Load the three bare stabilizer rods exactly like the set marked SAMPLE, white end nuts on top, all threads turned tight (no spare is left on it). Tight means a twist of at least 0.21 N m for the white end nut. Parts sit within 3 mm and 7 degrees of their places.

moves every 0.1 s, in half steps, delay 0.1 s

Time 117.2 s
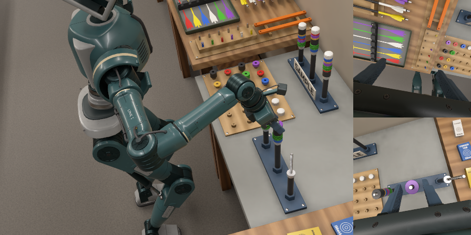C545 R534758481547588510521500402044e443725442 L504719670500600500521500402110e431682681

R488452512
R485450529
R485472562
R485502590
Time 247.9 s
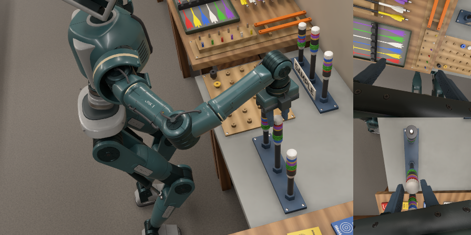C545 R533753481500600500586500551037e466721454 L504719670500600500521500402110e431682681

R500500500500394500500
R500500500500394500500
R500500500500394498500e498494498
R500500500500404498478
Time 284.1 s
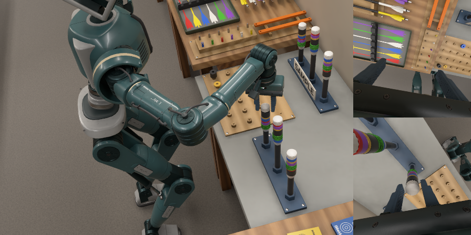C545 R527767508500600500403500526037e471723458 L504719670500600500521500402110e431682681

R500500500500392500500
R500500500500394498500e498496498
R500500500500394498500
R500500500500394498500
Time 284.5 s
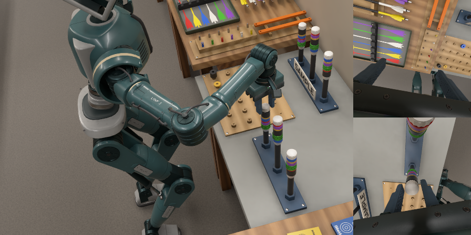C545 R527767508500600500419500441037e472723458 L504719670500600500521500402110e431682681

R500500500500394500500
R500500500500394500500
R500500500500394498500
R500500500500394498500e498498498
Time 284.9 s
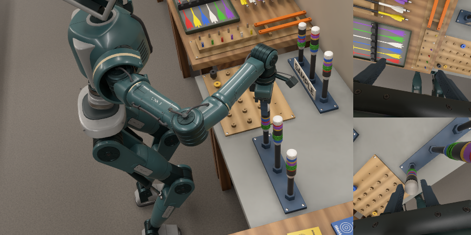C545 R527767508500600500485500401037e472723458 L504719670500600500521500402110e431682681

R500500500500394498500
R500500500500392498500
R500500500500392500500
R500500498500394500500
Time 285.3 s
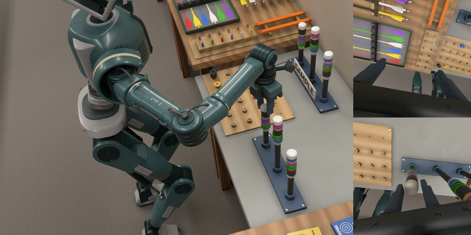C545 R527767508500600500561500421037e472724458 L504719670500600500521500402110e431682681

R500500500500394498500e498496498
R500500500500394498500
R500500500500394498500
R500500500500394500500
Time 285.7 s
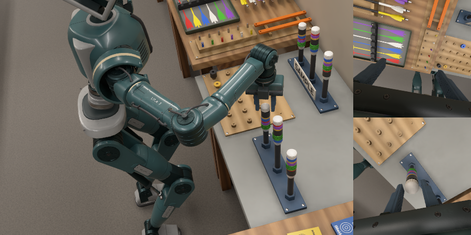C545 R527767508500600500599500488037e471723458 L504719670500600500521500402110e431682681

R500500500498394500500
R500500500500394498500
R500500500500394498500
R500500500500394500500e500492502
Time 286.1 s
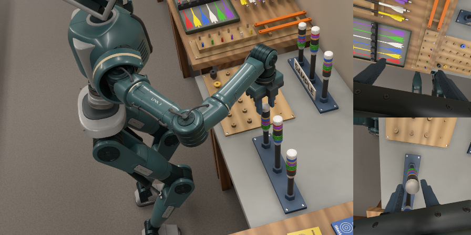C545 R527767508500600500584500554037e472724458 L504719670500600500521500402110e431682681

R500500500500394500500
R500498500500394498500
R500500500500394498500
R500500500500394500500
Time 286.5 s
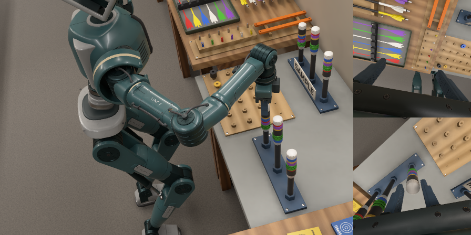C545 R527767508500600501510499599037e472724458 L504719670500600500521500402110e431682681

R500500500498404500478
R500500500500454498500
R500500500500512500500
R500500500500562500500
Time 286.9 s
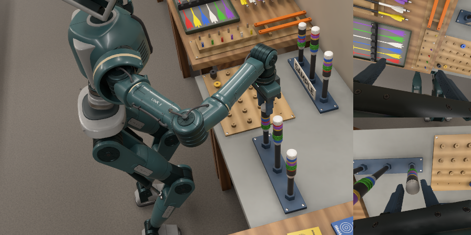C545 R527767508500600501462500593037e472724458 L504719670500600500521500402110e431682681

R500500500500592500500
R500502500500604502500e498494498
R500502500500606502500
R502502498500606500500
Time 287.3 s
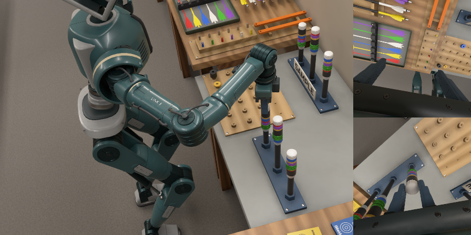C545 R527767508500600500528500596028e472724458 L504719670501600500521500402110e431682681

R501502496500604500500
R501502496500604502500
R501502496500606502500
R501502496500606502500
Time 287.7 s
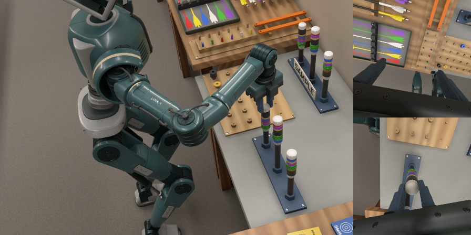C545 R527767508500600500582500557027e472724458 L504719670500600500521500402110e431682681

R501502496500606500500e495494497
R501502496500606502500
R499502496500606502500
R499502496500606502500
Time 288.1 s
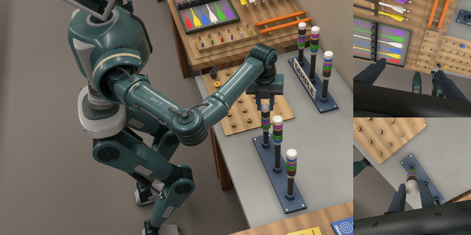C545 R527767508500600501596500472027e472723458 L504719670500600500521500402110e431682681

R499502496500606502500
R499502496500606502500
R499502496501604504500e498494498
R499502496501606504500
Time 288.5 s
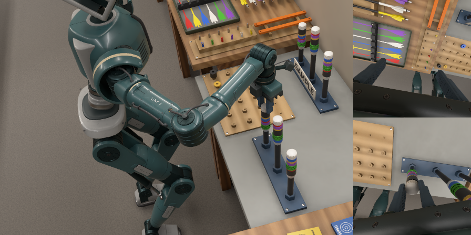C545 R527767508501600500548500412027e472724458 L504719670500600500521500402110e431682681

R499502496501606504500
R499500496500604502500
R497500496502606502500
R498502498502606502500
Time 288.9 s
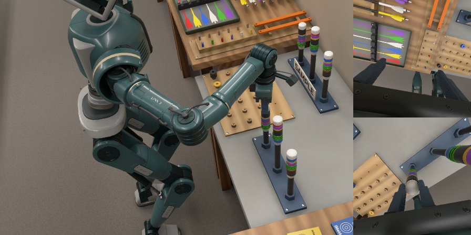C545 R527767508500600500481500402027e472723458 L504719670500600500521500402110e431682681

R500500498502606502500
R500500498502604502500e495494497
R500500498502606502500
R500500498502606502500
